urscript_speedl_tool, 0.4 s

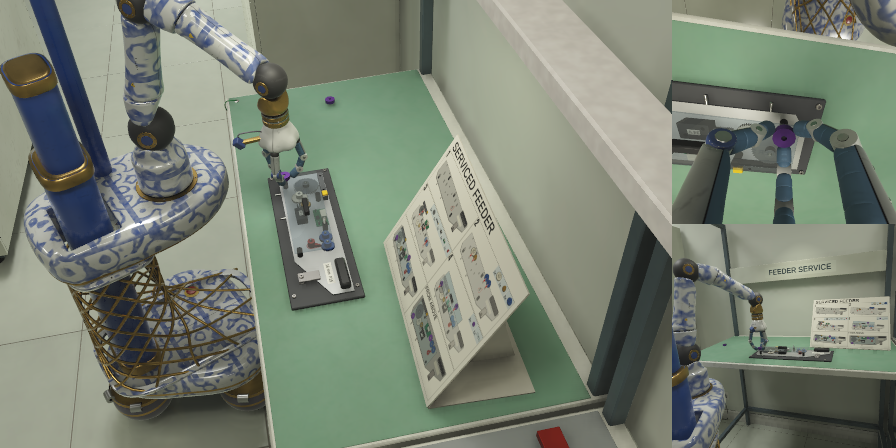R -189 1041 1331, 0 100 1, 21 -1 98, 25, tips 0 -21 147, 18 11 146, -18 10 146. Base. Camera 1093, -4 67 74, 100 7 0

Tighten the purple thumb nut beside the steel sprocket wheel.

speedl(in_tool([0.000, 0.000, 0.000, -0.01, 0.00, 2.07]), a=5)
rq_move(246)
set_thumb([0.000, 0.045, -0.025])
set_index([-0.054, -0.029, -0.035])
set_middle([0.054, -0.032, -0.038])
set_base([0.000, 0.000, 0.000])
